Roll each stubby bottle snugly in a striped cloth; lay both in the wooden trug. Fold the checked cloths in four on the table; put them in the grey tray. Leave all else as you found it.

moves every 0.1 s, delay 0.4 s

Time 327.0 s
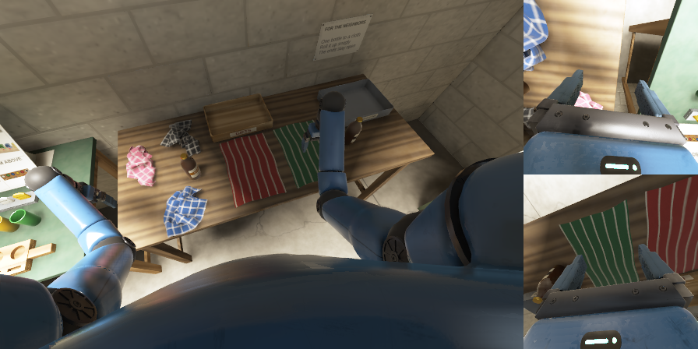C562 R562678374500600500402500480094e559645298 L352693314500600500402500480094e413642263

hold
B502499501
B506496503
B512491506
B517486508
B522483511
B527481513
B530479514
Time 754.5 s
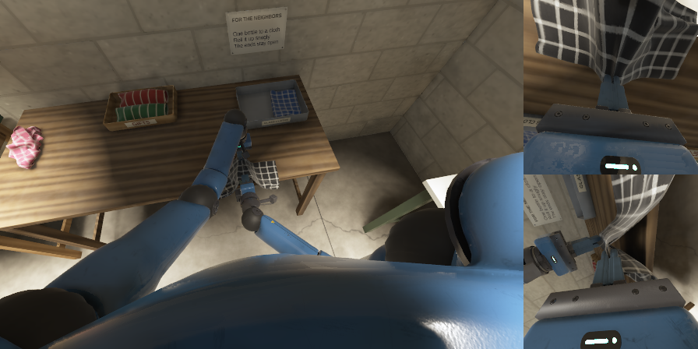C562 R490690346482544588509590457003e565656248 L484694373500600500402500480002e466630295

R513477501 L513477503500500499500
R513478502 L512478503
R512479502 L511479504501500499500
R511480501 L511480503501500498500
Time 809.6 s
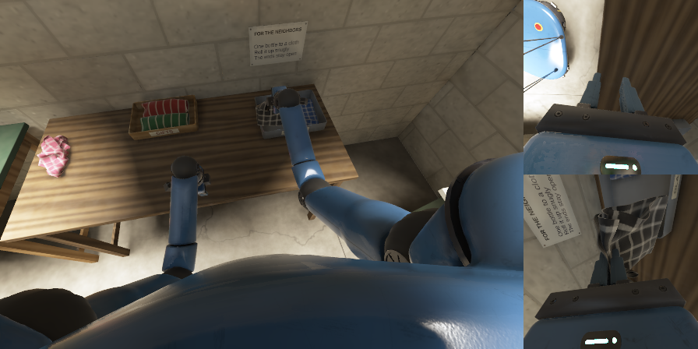C562 R518660425485564575513577437008e545640305 L448694335497599517481483597036e451656247

B532491499
B532491500
B532492500
B531492500
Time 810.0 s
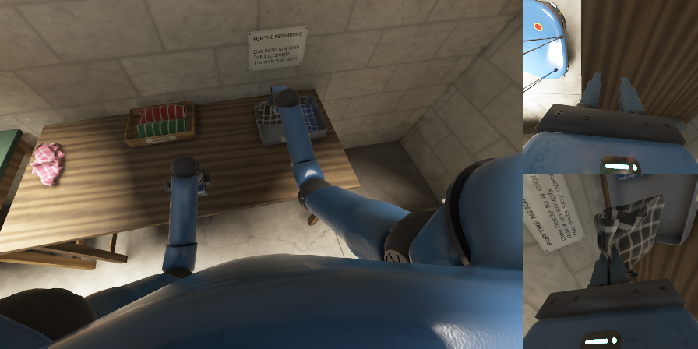C562 R518660425485564575513577437008e545640303 L448694334497599517481483597036e451655245

B529492500
B526493500
B523494500
B519495500
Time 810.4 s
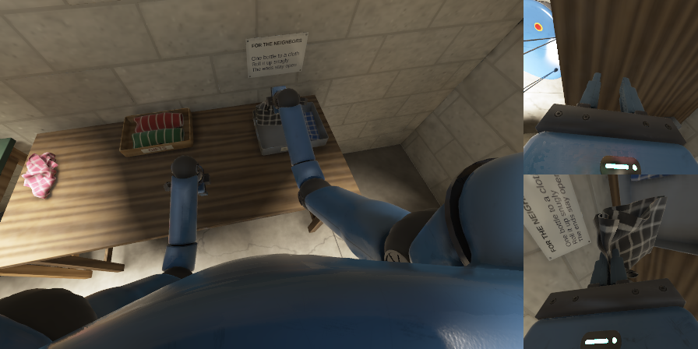C562 R518661425485564575512577437008e545640303 L448694334497599516481483597036e451655245

B514496500
B509497500
R500498498 B504499500
hold
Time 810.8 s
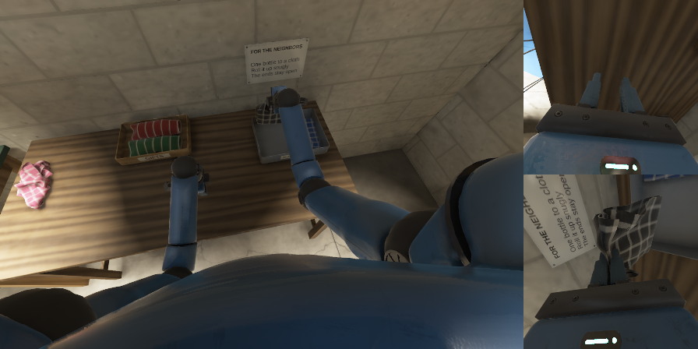C562 R518661424485564575513576437008e545640303 L448694334497599516481483597036e451655245

hold
hold
hold
hold
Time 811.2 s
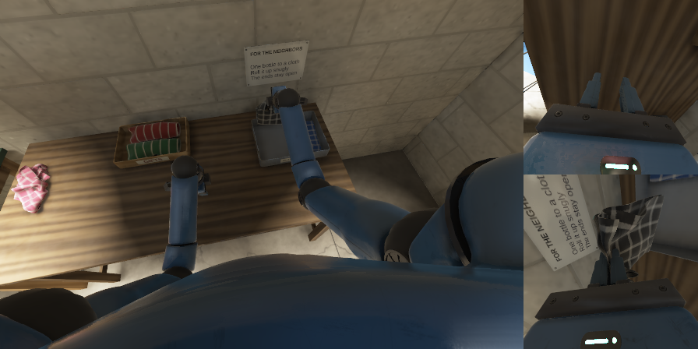C562 R518661424485564575513576437008e545640304 L448694334497599516481483597036e451655246

hold
hold
hold
hold
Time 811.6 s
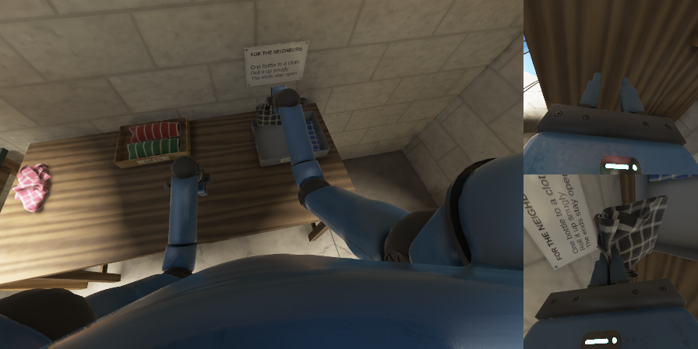C562 R518660425485564575513577437008e545640305 L448694334497599517481483597036e451655247

hold
hold
hold
hold
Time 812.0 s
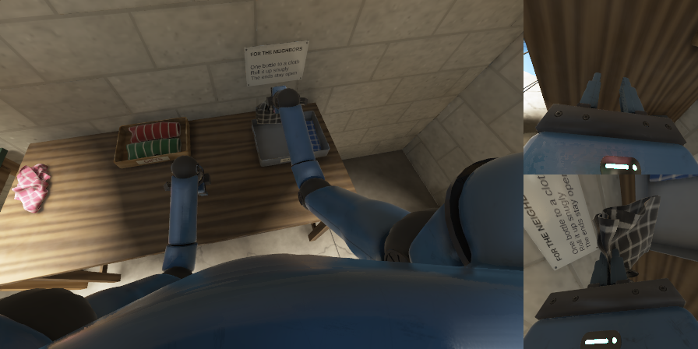C562 R518660425485564575513577437008e545640305 L448694334497599516481483597036e451655247

hold
hold
hold
hold
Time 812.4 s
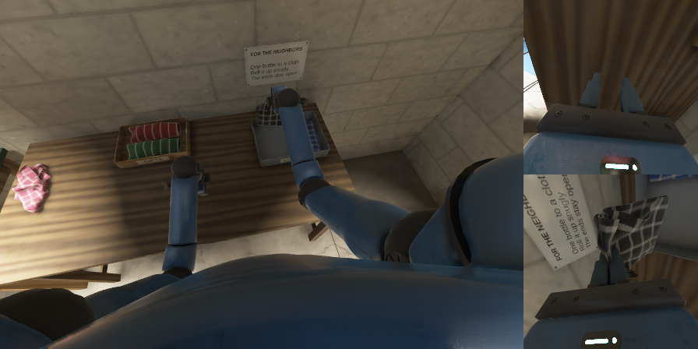C562 R518660425485564575513577437008e545640305 L448694334497599517481483597036e451655247

hold
hold
hold
hold
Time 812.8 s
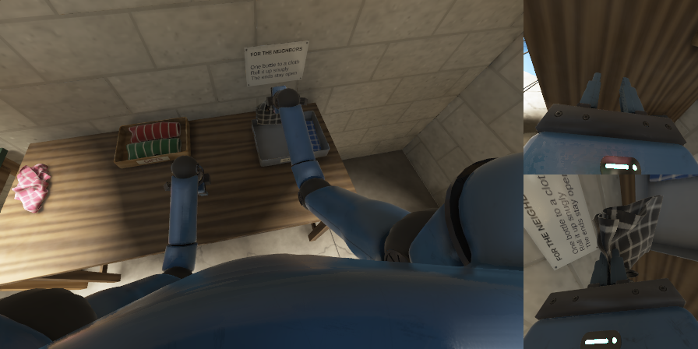C562 R518660425485564575513577437008e545640305 L448694334497599517481483597036e451655247

hold
hold
hold
hold
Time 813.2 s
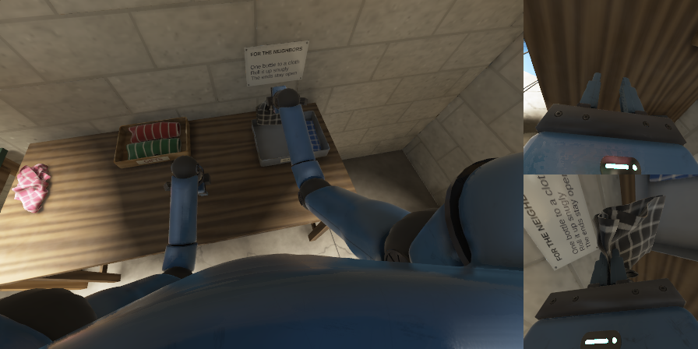C562 R518660425485564575513577437008e545640305 L448694334497599517481483597036e451655247

hold
hold
hold
hold
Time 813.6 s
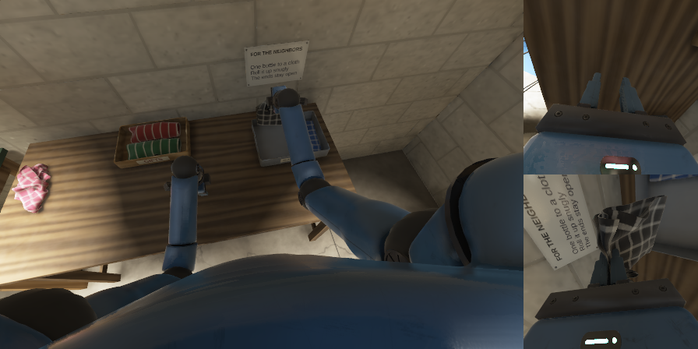C562 R518660425485564575513577437008e545640305 L448694334497599517481483597036e451655247

hold
hold
hold
hold
